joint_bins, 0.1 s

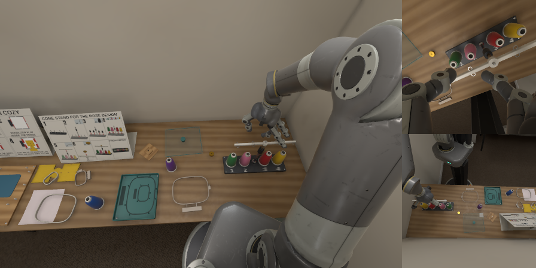R joints -18 23 1 115 -13 50 97, 516 151 310, -1 0 -100, -2 -100 0, 43, tips 0 -34 176, 30 125 157, 0 32 178, -30 125 157. Torso joints 905. Base. Head 26 57. Camera 3 187 981, 49 24 -84, 44 -90 0

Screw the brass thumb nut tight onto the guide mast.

126 130 131 126 125 128 120 74 128 128 128 128 128 128 128 128 128 128 128 128 128 128 128 128 128 128
